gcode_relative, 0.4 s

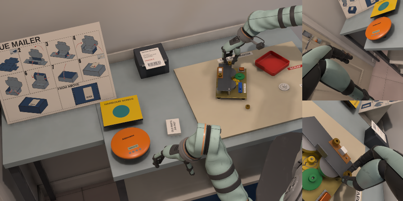R 409 -515 68, -1 -2 -100, 93 38 -1, 2, tips 14 29 104, 13 52 105, 6 36 54. L 392 103 194, 0 0 -100, -100 0 0, 81, tips 13 10 103, 18 -89 104, 3 -89 105. Base. Camera 84 775 1222, 33 -62 -71, -92 -39 -8

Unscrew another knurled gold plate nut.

T1 G91 G1 X0.7 Y1.0 Z1.1 A0.3 B0.1 C32.9 S0.0
T1 M100 (middle) 0.1 0.5 -0.9
T2 G91 G1 X0.1 Y-0.3 Z0.0
